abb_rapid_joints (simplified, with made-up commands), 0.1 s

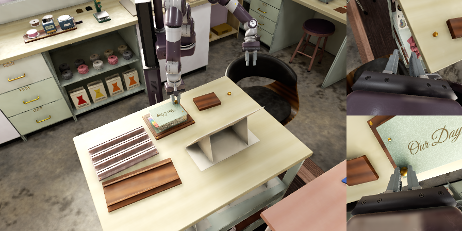R joints 109 39 0 122 0 19 154, -49 -518 79, 0 1 -100, -99 -13 -1, 19. L joints -42 60 17 50 -124 -42 -97, 435 -323 105, -11 -66 -74, -99 17 -1, 30. Torso joints 781. Base. Camera -157 -1487 1011, 6 68 -73, 99 -15 -6
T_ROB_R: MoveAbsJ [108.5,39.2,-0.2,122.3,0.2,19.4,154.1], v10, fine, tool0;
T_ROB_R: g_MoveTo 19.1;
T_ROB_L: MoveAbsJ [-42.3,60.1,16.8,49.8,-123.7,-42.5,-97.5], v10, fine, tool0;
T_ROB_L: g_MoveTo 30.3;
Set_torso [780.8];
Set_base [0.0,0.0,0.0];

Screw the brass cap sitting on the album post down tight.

T_ROB_R: MoveAbsJ [108.6,39.1,0.2,122.0,0.6,19.4,166.0], v20, fine, tool0;
T_ROB_R: g_MoveTo 9.2;
T_ROB_L: MoveAbsJ [-42.3,60.1,16.8,49.7,-123.8,-42.5,-97.4], v10, fine, tool0;
Set_base [0.0,-0.2,0.0];
